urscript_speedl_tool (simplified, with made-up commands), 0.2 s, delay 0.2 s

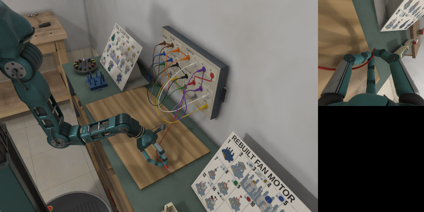R 29 863 675, 60 62 -50, -32 -39 -86, 6, tips 0 -9 153, 14 8 155, -8 4 153. Base. Camera 1766, 1 63 77, 100 -2 0

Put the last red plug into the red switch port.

speedl(in_tool([0.061, 0.035, 0.052, 0.29, -0.04, 0.01]), a=5)
rq_move(255)
set_thumb([0.000, 0.000, 0.000])
set_index([0.000, 0.000, 0.000])
set_middle([0.000, 0.000, 0.000])
set_base([0.000, 0.000, 0.00])
